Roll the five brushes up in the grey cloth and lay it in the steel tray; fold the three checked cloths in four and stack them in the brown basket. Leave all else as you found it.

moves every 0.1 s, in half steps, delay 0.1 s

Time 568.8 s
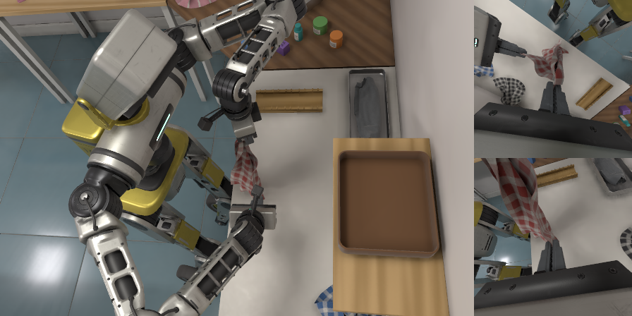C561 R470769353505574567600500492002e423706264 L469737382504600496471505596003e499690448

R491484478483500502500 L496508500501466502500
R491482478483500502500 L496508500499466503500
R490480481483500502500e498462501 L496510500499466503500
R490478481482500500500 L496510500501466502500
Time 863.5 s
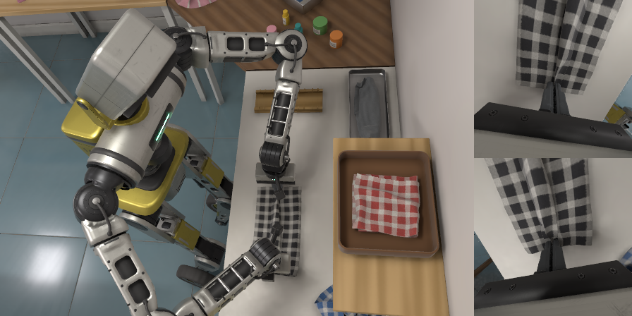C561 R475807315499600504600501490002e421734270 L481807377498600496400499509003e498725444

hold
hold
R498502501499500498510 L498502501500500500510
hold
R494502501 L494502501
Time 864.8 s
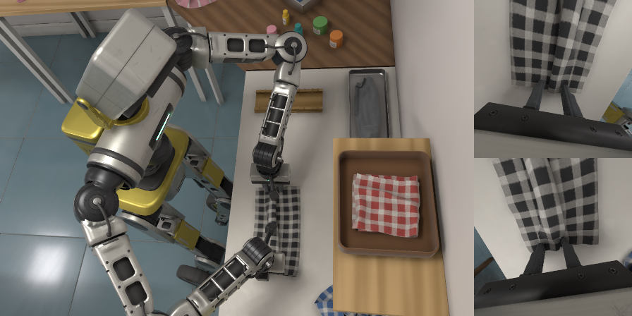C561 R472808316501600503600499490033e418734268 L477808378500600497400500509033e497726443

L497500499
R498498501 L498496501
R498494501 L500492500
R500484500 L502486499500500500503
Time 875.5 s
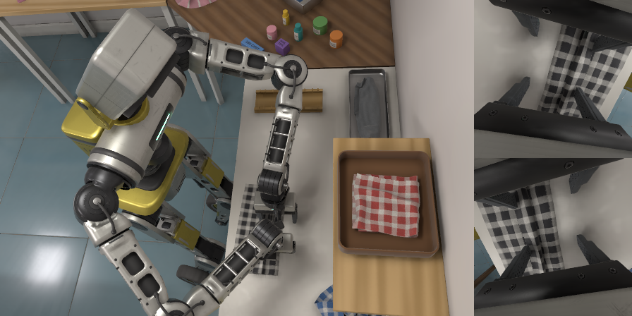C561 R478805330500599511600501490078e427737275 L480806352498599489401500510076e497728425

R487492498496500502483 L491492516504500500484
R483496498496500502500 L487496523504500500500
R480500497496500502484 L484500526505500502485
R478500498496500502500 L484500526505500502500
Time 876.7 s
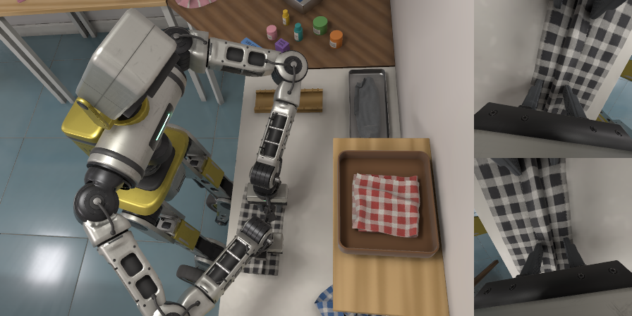C561 R471807329499600505600502490041e425737273 L475807361498600495400498510041e497728429

R500506500 L500506500
R500504500
hold
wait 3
R502504499500500500503 L502504499500500500503
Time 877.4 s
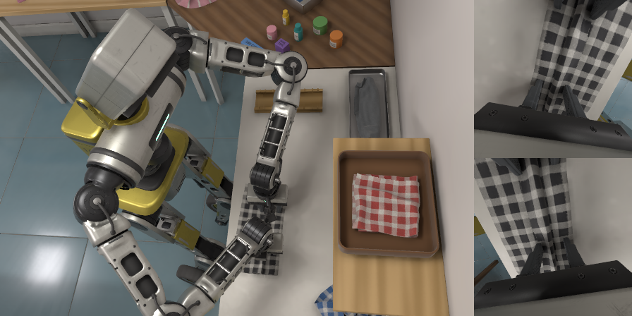C561 R471808329499600505600502490041e425738274 L475808361498600495400498510041e497729429

R503504501500500500507 L502504499500500500507
R503504501 L504504500
R504504500500500500504 L506504499500500500505
R506504499 L509504500
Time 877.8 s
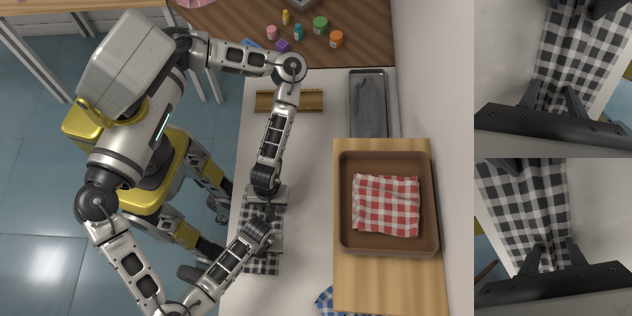C561 R471808329499600505600502490051e425738274 L475808361498600495401498510053e497729429

R506504499502500499505 L507504501500500500505
R508504498 L507504501
R506504499500500500505 L509504500500500500504
R508504498500500500500 L509504500
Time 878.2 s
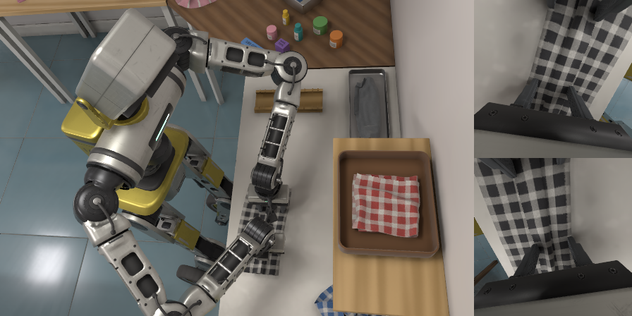C561 R472808329499600505600501490061e426738274 L476808361498600495401499510061e497729429

R506502499500500500504 L507504501501500502505
R506502499 L507504501
R506502499502500499503 L507504501
R506502499 L507504501500498500500
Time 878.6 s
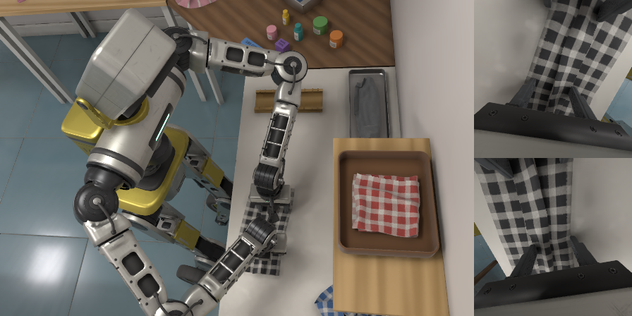C561 R473808329499600505600502490065e426738275 L477808361498600495401498510066e497729429

R504502498500500500500
L504504500500500500500
L503504501500500500503
L503504501500500500503
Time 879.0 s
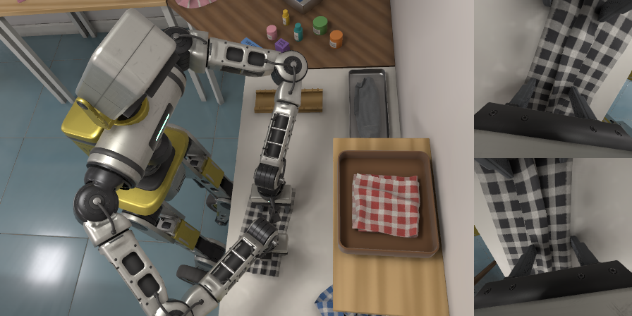C561 R474808329499600505600502491068e426738275 L478808361498600495400499510066e497729429

hold
L500504500501500502497
hold
L500504500
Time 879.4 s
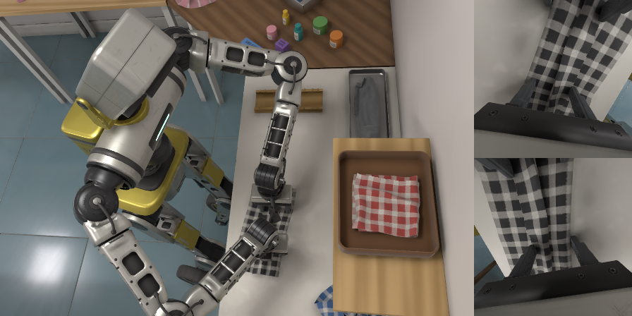C561 R474808329499600505600502490068e426738275 L478808361498600495400499510066e497729429

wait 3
R500498500 L500504500500500500503
R500494500
R500488500
R498486501500500500480
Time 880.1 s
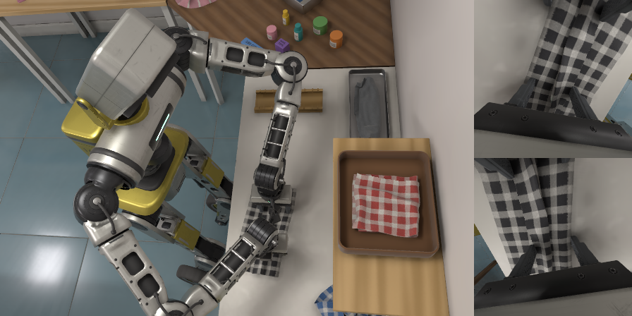C561 R474807329499600505600502491068e426738274 L478808361499600495400499510069e497729429

R491490500
R487496500501500502500
R489504501
R496510500 L501504502499500503497
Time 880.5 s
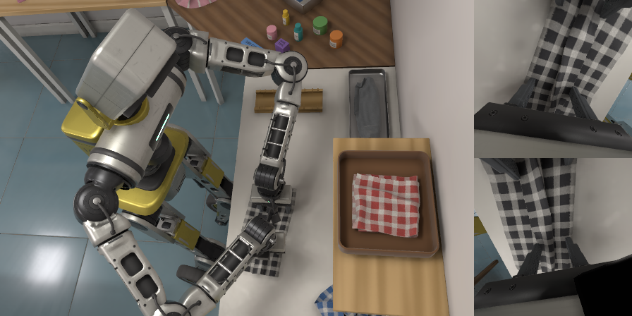C561 R472805329499600506600502490048e425737273 L478808361499600495401499510069e497729429

R498512501 L501504502499500503490
R500512500
R500510500 L498504501500500500509
R500508500
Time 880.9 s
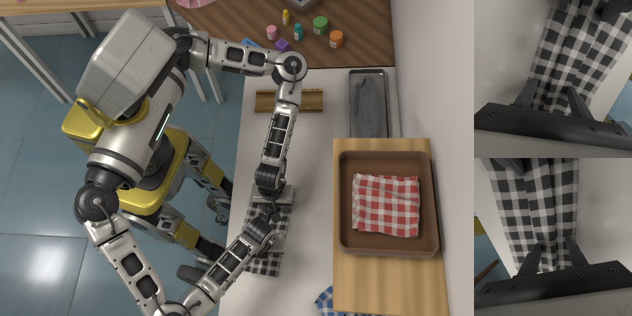C561 R472808329498600506600502490048e425738274 L478808361498600495401499510059e497729429

hold
hold
hold
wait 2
R500506500499500503503
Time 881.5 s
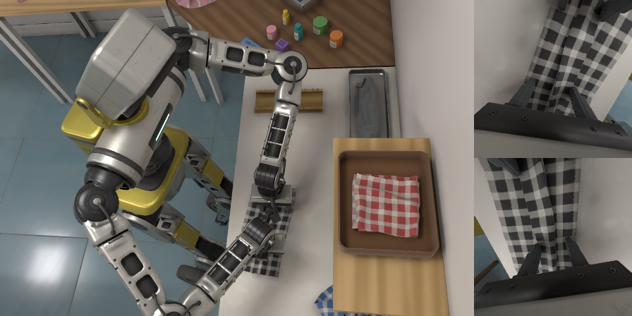C561 R472808329499600506600502490048e425738274 L478808361499600495401499510068e497729429

R502506499499500503506
R504506500
R506506499501500502505
hold
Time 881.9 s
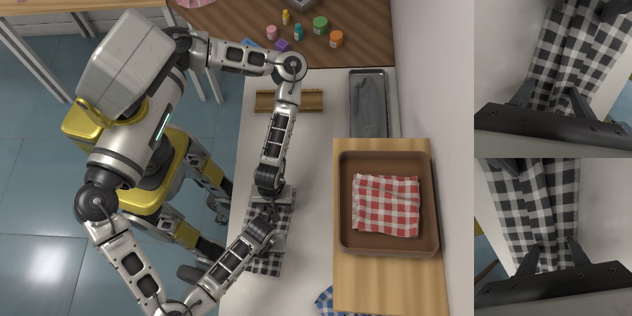C561 R472808329498600505599503490058e426738274 L478808361499600495401499510068e497729429

R504506498500500500505
R505506497
R506506499501500502504
R506506499
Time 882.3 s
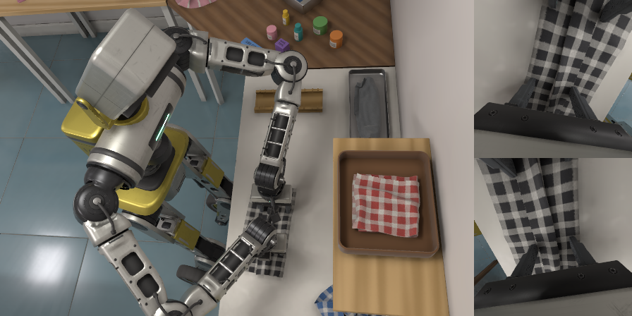C561 R473808329499600505600502490067e426738274 L478808361499600495401499510068e497729429

R506506499501500502503
hold
hold
R502506499
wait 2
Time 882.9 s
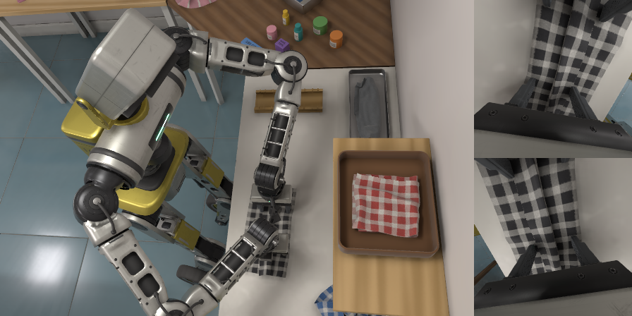C561 R474808329498600506600502491070e426738275 L478808361499600495401499510068e497729429

hold
R500506500500500504500
R500504500499500507500
R501504497501500511500e514494506
R501502497502500512496
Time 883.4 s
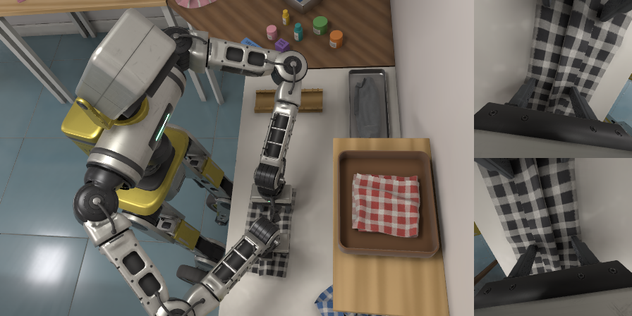C561 R474807329495600506599506491069e428737275 L478808361499600495401499510068e497729429

R504504498501502511500 L500504500
R504504498500502509493
R504506498499500507500
R504506498500500504495
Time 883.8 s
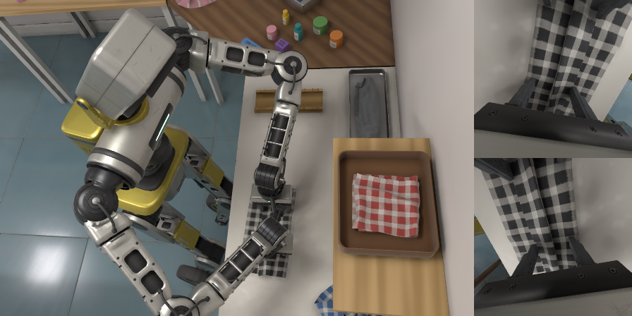C561 R475807329490599506599511490060e430737276 L478808361499600495401499510068e497729429

R505506497500500504500
R504506498
R504508500501500497500
R502510499501500493500
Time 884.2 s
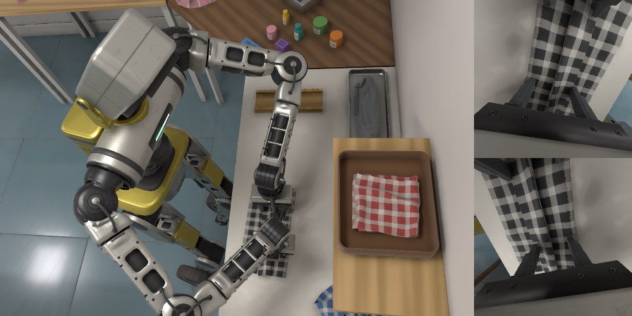C561 R476807329489599506599512490055e431737277 L478808361499600495401499510068e497729429

R500510500500500491500
R499510498499500489500
R499510498498500492500
R500508500500500496500
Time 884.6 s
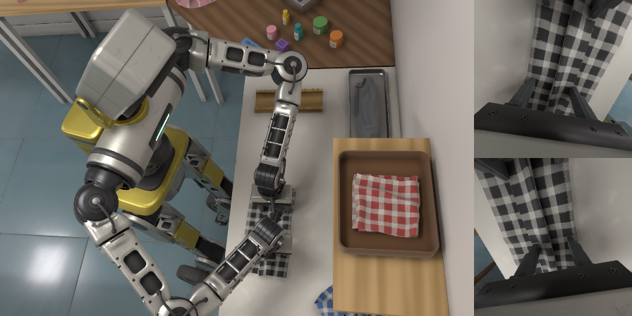C561 R476808329497600505599503490055e429737276 L478808361499600495401499510068e497729429

R500508500
R500508500500500500500
hold
hold
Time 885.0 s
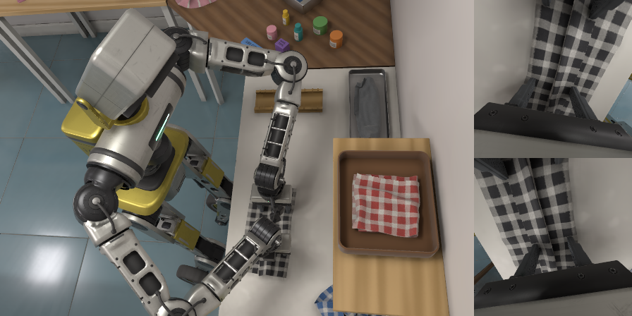C561 R476808329499600505600501490055e428737275 L478808361499600495401499510068e497729429

R502500499500500500500
hold
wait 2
R500504500 L500504500501500502503
R502506499501500502507 L502504499501500502506
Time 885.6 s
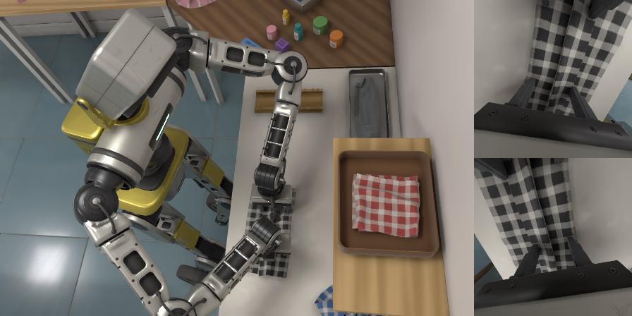C561 R476808329499600505600501490055e428737275 L478808361499600495401499510070e497729429

R502506499 L504504500
R504508498500500500507 L504504500500500500504
R504508498 L507504501
R504506498501500502505 L507504501501498502504
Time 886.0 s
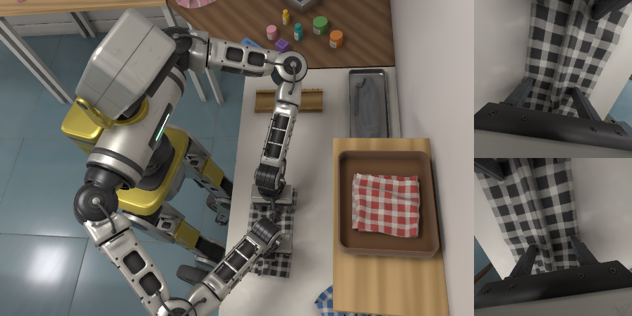C561 R477808329500600505600501490067e428737275 L478808361499600495401499510077e497729429

L507504501
R504508498501500502503 L507504501
R504508498
hold
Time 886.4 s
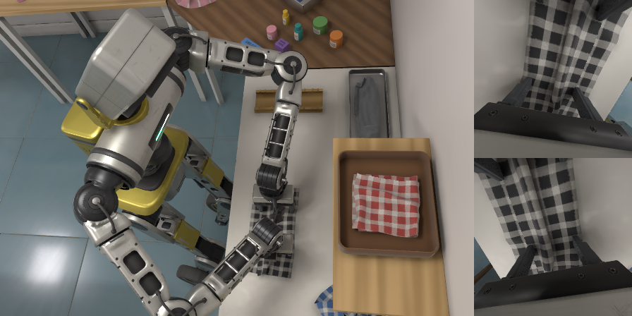C561 R477808329500600505600501490074e428737276 L479808361498600495400499509081e497729429

L504504500
L504504500498500501503
hold
L503504501501500502497
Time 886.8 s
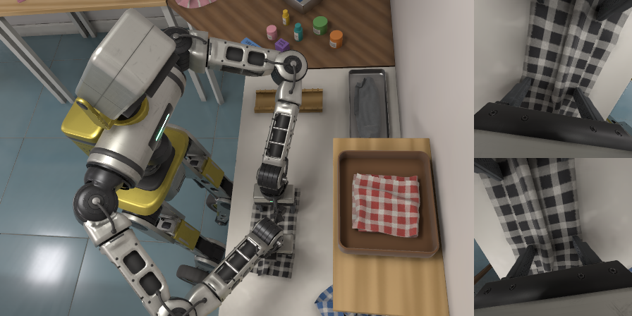C561 R477808329500600505600501490074e428737276 L480808361499600495400499509084e497729429

hold
hold
L500504500
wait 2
R500508500501500502503 L498504501501500502504
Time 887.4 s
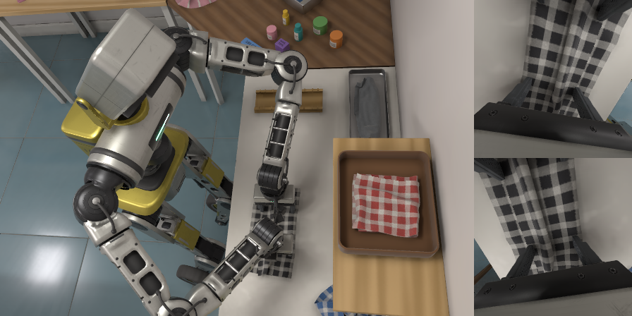C561 R477808329500600505600501490074e428737276 L480808361499600495400499509081e497728429

R497508499501500502506 L498504501501500502507
L498504501
R495506498501500502504 L497504499498500501504
R493506499 L496504500
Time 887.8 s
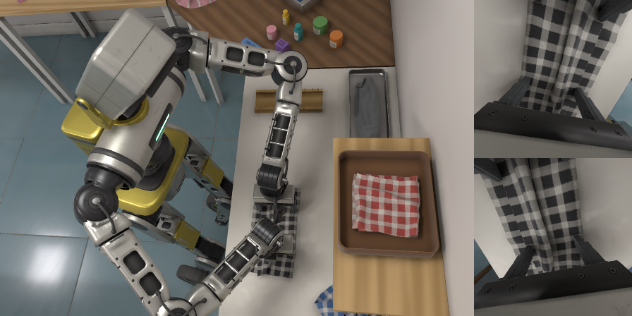C561 R477808329500600506599501490084e428737275 L479808361498600495400499509092e497728429

R493506499499500503504 L496504500501500502503
R491506500 L494504501
R493506499499500503504 L494504501499500503503
R491506500 L494504501
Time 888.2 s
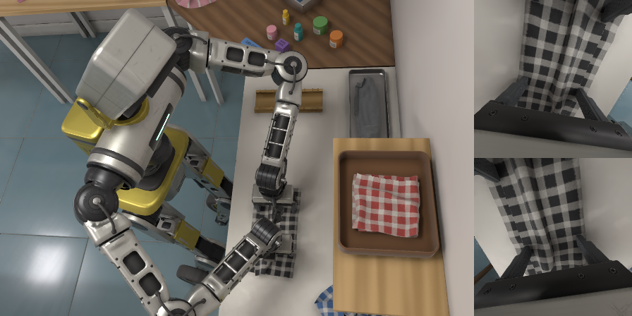C561 R476808329500600505599501490092e428737275 L479808361499600495400499509098e497729429

R493506499501500502504 L494504501501500502504
R491506500
R493506499 L494504501
R491506500
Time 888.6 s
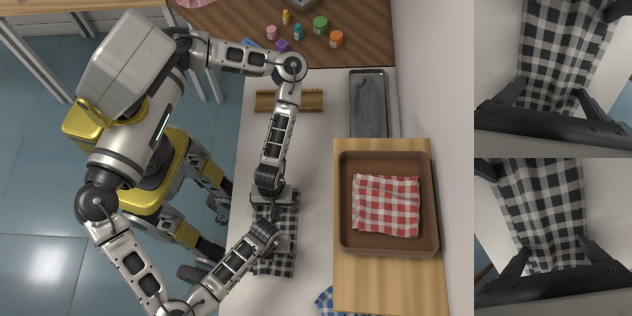C561 R476808329500600506599500490096e427737275 L478808361499600495400499509102e497729429

L496504500498502501500
L496504500
hold
L498504501501500502500
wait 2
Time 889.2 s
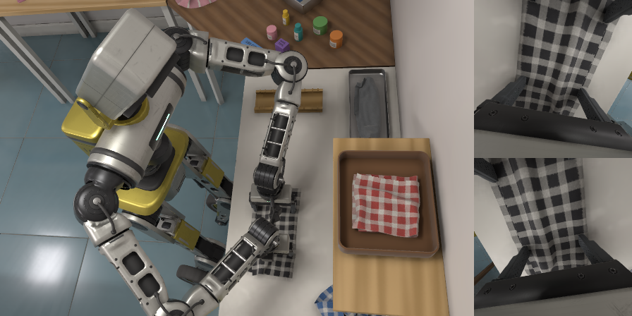C561 R475808329500600506599500490096e427737275 L478808361499600495401499510102e497729429

R496504500 L498502501
R496500500 L498496501
R496492500 L498488501
R496484500 L500482500500500500497
R496478502499502498500 L502480499
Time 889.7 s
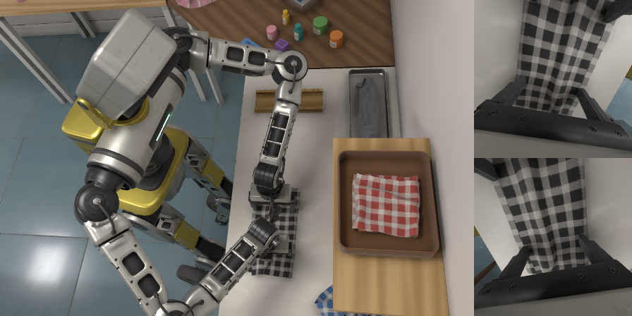C561 R474807329499600506599501490096e427737274 L477806361498600495401499510102e497728429

R495478503499504498495 L504480498500504500500
R492484502498512501500 L508484498500514500500
R488490504498520501492 L512488496498522501496
R484494508498526501500 L513492495498526501500
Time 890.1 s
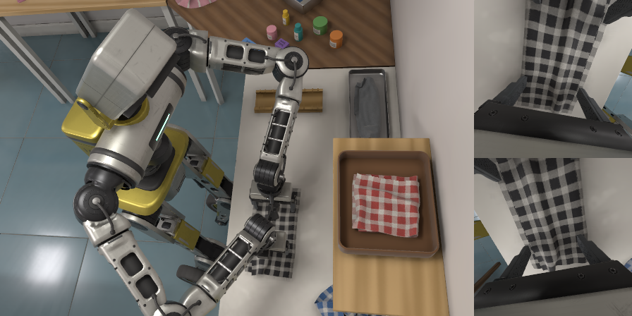C561 R473803329500600505599501483086e426736273 L479802361498600495401499517095e498726430

R482496509498532501495 L514496497497530499497
R482496509500534500500 L514498497498532501500
R482496509500532500495 L516498496498532501497
R481498510498532501500 L515496494498532501500
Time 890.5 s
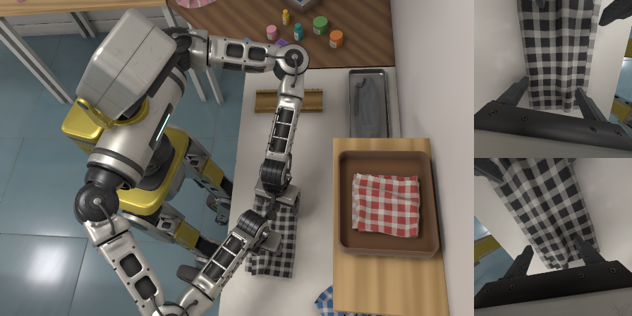C561 R469801331501600504592501461076e425737273 L482801360496600494408499539089e498724430

R482498509498532501496 L513498495498532501500e503488496
R483498511500532500500 L511498492498532501500e503488492
R486500512500532500495 L512500489498534501495
R489500513500532500500 L512500489498534501500
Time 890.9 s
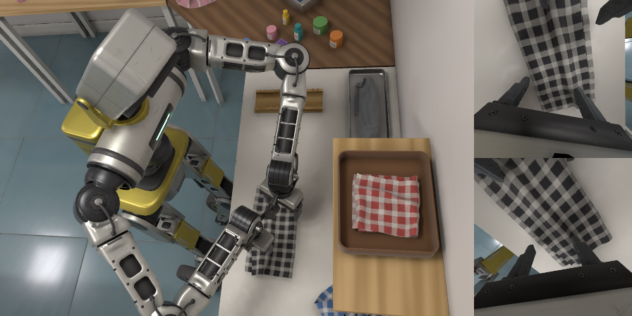C561 R465801334502600503578500437067e423740274 L485801358494600494423499563084e499722428

R487500514500532500496 L511498487499532498497
R489500513498532501500 L510500485499532498500
R490500515500532500495 L510500485500532500500
R490500515500532500500e501508506 L511500487500532500500
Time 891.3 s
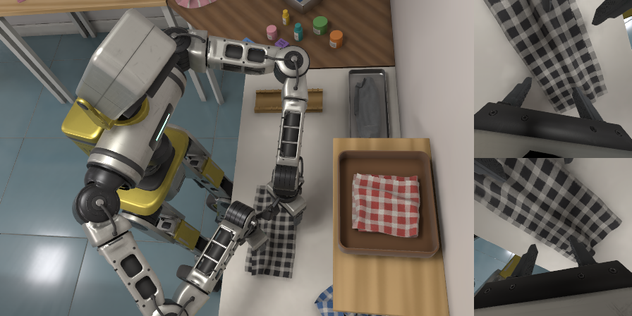C561 R463801336502600502562500422058e422742275 L487801355493600495438500578081e499722426

R490500515500532500496 L511500487500532500495
R490502515500532500500 L509502486500532500500
R491502516501532502495 L508502485500532500500
R494502514499532503500 L507502483498532501500
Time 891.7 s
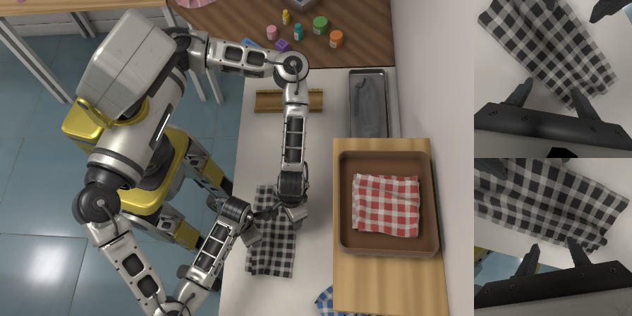C561 R461801340503600501541500409049e422745277 L489801352491600497459499591076e498722422

R497504515498534501496 L504504482498534501495
R498504517498534501500 L502504483500534500500
R498504517499532503496 L502504483500532500500e494500472
R496504518499532503500 L502504483501532502500e493498474
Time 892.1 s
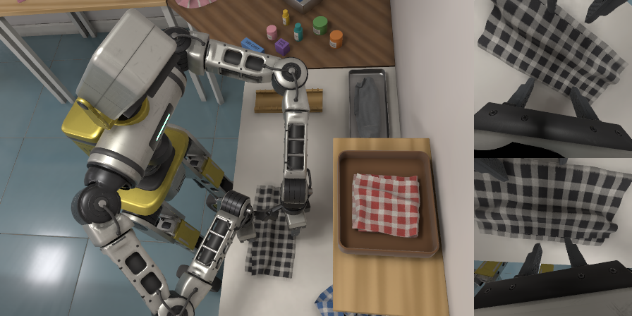C561 R460802343501600500517500401041e423749280 L490802348490600499483500599071e497722418

R498504517501532502495 L502504483498532501496e494498476
R499504516501530502500 L501504484498530501500e493502479
R499504514499526503500 L501504486500526500500
R499504512498518501500 L502502490500518500500
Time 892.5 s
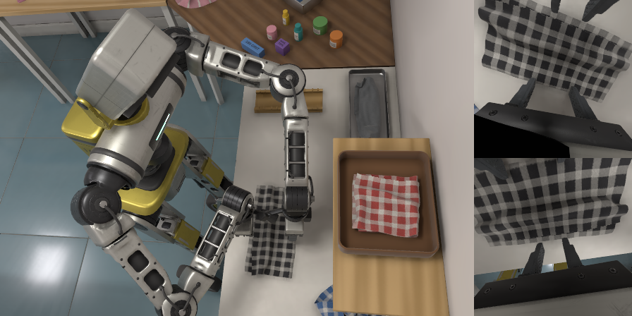C561 R459803347500600500493500400036e423752284 L491803345489599501507500600067e496722413

R499502507500512500500 L502502495500512500500
L501502497
hold
hold
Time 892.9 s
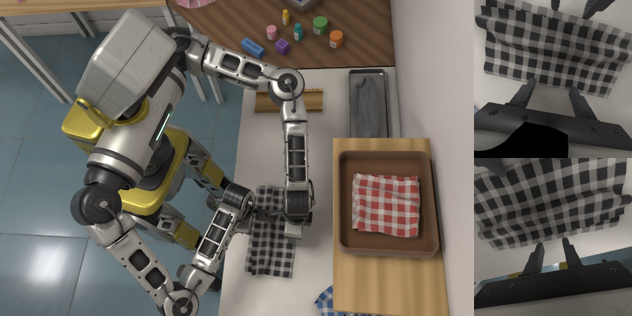C561 R459803348499600500485500401036e424754286 L491803344489599502515500599067e495723410

R500504500 L500502500
R501508502 L500506500
R499510503 L499510498499500498500
R499512503 L499512498
R500516500 L498514501499500498500
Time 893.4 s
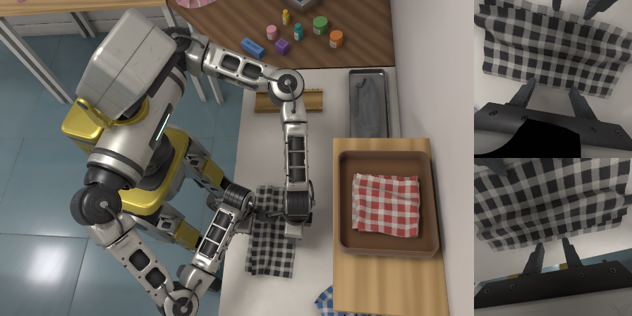C561 R459804348499600500486500401036e423754286 L491804344490599502514500599067e494724410

R500516500501500502500 L500514500
R499512503 L500510500499500498500
R499508503 L500508500
hold
